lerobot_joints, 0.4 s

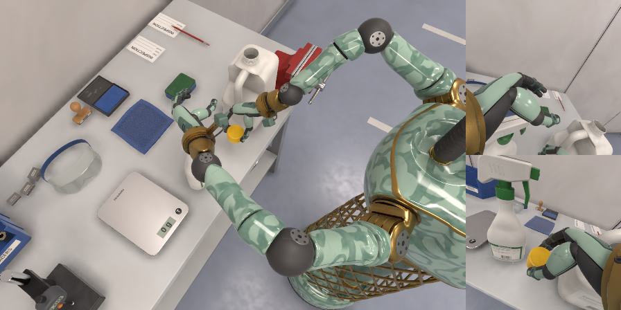R joints 120 -1 43 87 67 23 -51, 486 75 144, 2 49 -87, 100 -5 0, 41, tips 14 11 105, 18 63 105, 4 65 106. L joints 138 42 33 86 24 -18 -7, 537 132 335, 18 -91 -37, -98 -19 0, 50, tips 12 -8 105, 18 -70 106, 3 -71 105. Torso joints 772. Camera 219 461 969, 26 -36 -90, -83 -55 -2
{"right_j1.pos": 120.4, "right_j2.pos": -1.5, "right_j3.pos": 42.7, "right_j4.pos": 87.2, "right_j5.pos": 66.9, "right_j6.pos": 22.7, "right_j7.pos": -51.1, "right_grip.pos": 50, "right_thumb_x.pos": 13.9, "right_thumb_y.pos": 10.9, "right_thumb_z.pos": 104.8, "right_index_x.pos": 18.2, "right_index_y.pos": 63.3, "right_index_z.pos": 105.4, "right_middle_x.pos": 4.0, "right_middle_y.pos": 64.9, "right_middle_z.pos": 105.7, "left_j1.pos": 138.3, "left_j2.pos": 42.4, "left_j3.pos": 32.8, "left_j4.pos": 85.6, "left_j5.pos": 24.0, "left_j6.pos": -18.3, "left_j7.pos": -6.7, "left_grip.pos": 62, "left_thumb_x.pos": 12.3, "left_thumb_y.pos": -7.6, "left_thumb_z.pos": 104.6, "left_index_x.pos": 18.0, "left_index_y.pos": -70.4, "left_index_z.pos": 105.5, "left_middle_x.pos": 3.5, "left_middle_y.pos": -70.6, "left_middle_z.pos": 105.5, "t1.pos": 772.4}

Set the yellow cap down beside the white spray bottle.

{"right_j1.pos": 103.7, "right_j2.pos": -6.9, "right_j3.pos": 43.5, "right_j4.pos": 78.6, "right_j5.pos": 48.4, "right_j6.pos": 31.3, "right_j7.pos": -35.2, "right_grip.pos": 32, "right_thumb_x.pos": 14.9, "right_thumb_y.pos": 24.7, "right_thumb_z.pos": 103.3, "right_index_x.pos": 17.3, "right_index_y.pos": 54.9, "right_index_z.pos": 103.8, "right_middle_x.pos": 3.8, "right_middle_y.pos": 58.7, "right_middle_z.pos": 104.1, "left_j1.pos": 134.4, "left_j2.pos": 41.4, "left_j3.pos": 30.4, "left_j4.pos": 67.5, "left_j5.pos": 22.4, "left_j6.pos": -34.9, "left_j7.pos": -4.5, "left_grip.pos": 62, "left_thumb_x.pos": 12.5, "left_thumb_y.pos": -7.7, "left_thumb_z.pos": 104.4, "left_index_x.pos": 17.9, "left_index_y.pos": -71.0, "left_index_z.pos": 105.4, "left_middle_x.pos": 3.5, "left_middle_y.pos": -70.1, "left_middle_z.pos": 105.4, "t1.pos": 772.4}
